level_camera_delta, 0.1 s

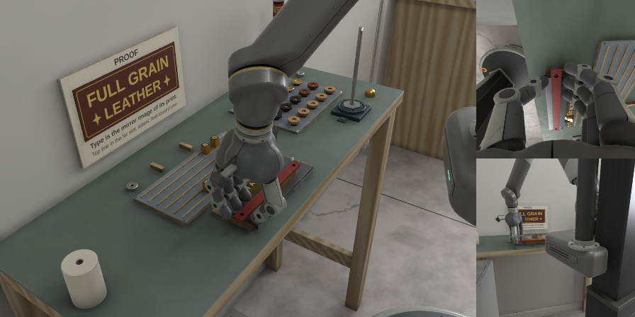R -1 583 682, -8 99 11, -77 -13 62, 27, tips 0 -26 175, 30 24 178, 0 24 178, -30 25 178. Base. Camera 631, -2 57 82, 100 3 0

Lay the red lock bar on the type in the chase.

R500496500500500500501t500500501i500500500m500501500r500499500 B500500500
